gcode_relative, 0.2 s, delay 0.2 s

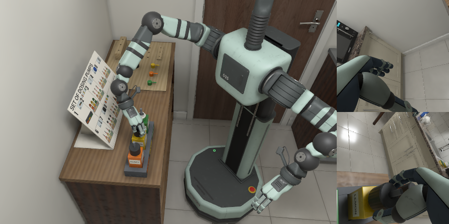R 535 -114 157, 0 0 -100, -3 100 0, 55, tips 12 6 105, 20 73 105, 5 73 106, -8 34 55. L 341 419 192, 1 1 -100, -100 5 -1, 81, tips 13 10 103, 18 -89 104, 3 -89 105, -11 -90 102. Base. Camera 849 584 1067, -38 -57 -73, -83 56 0

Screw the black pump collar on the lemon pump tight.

T1 G91 G1 X0.3 Y-0.3 Z-0.3 A0.1 B-0.2 C22.5 S55.1
